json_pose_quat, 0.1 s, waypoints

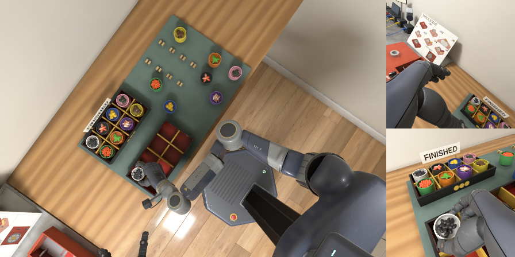R 544 156 58, 47 48 -74, 72 -70 0, 31, tips 14 15 125, 15 76 126, 7 45 62, -10 43 56, -22 41 51. L 436 246 411, 66 -45 -60, -53 -84 4, 96, tips 15 12 123, 21 -106 124, 4 -106 125, -13 -107 122, -28 -104 102. Camera 450 -70 1060, 2 -5 -100, -82 -57 1
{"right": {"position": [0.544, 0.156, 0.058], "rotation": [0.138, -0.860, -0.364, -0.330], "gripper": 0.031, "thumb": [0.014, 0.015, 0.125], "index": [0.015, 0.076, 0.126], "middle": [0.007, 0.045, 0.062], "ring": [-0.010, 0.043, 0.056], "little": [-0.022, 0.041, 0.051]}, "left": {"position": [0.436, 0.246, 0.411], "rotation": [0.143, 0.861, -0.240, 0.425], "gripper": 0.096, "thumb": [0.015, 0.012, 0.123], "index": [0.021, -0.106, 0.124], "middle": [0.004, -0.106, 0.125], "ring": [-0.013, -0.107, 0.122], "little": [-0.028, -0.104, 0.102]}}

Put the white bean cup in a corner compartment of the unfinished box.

{"right": {"position": [0.543, 0.156, 0.059], "rotation": [0.139, -0.860, -0.364, -0.329], "gripper": 0.034, "thumb": [0.015, 0.012, 0.124], "index": [0.015, 0.079, 0.126], "middle": [0.007, 0.044, 0.063], "ring": [-0.010, 0.042, 0.056], "little": [-0.021, 0.041, 0.051]}, "left": {"position": [0.436, 0.246, 0.412]}}
